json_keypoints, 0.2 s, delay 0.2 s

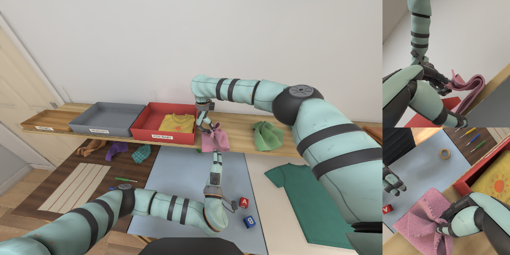R 514 -94 407, -8 -70 -71, 2 71 -71, 1, tips 12 34 105, 17 47 105, 4 48 104. L 397 -102 346, 92 -11 -38, -38 4 -93, 64, tips 12 -1 105, 18 -78 105, 3 -77 105. Base. Head 0 40. Camera 83 0 793, 76 0 -65, 0 -100 0
{"right": {"points": [523.3, -9.1, 491.7, 513.6, -100.9, 414.4, 514.0, -86.2, 399.6], "thumb": [11.7, 34.3, 104.9], "index": [17.2, 47.4, 105.1], "middle": [3.9, 48.2, 104.3]}, "left": {"points": [287.1, -89.1, 391.6, 381.7, -100.0, 307.5, 413.2, -103.4, 385.1], "thumb": [12.3, -1.1, 104.5], "index": [17.8, -77.7, 105.2], "middle": [3.4, -77.3, 105.3]}, "base": [0.0, 0.0, 0.000], "head": [0.000, 0.700]}

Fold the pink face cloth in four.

{"right": {"points": [523.3, 1.9, 482.9, 513.3, -92.1, 408.4, 513.7, -78.5, 393.8], "thumb": [16.6, 64.0, 89.4], "index": [16.8, 29.3, 96.1], "middle": [4.2, 40.1, 100.4]}, "left": {"points": [287.1, -88.9, 391.7, 381.7, -99.9, 307.6, 413.2, -103.3, 385.1], "thumb": [12.4, -1.2, 104.6], "index": [17.8, -77.9, 105.2], "middle": [3.5, -77.3, 105.2]}, "base": [0.2, 0.1, 0.000], "head": [0.002, 0.699]}
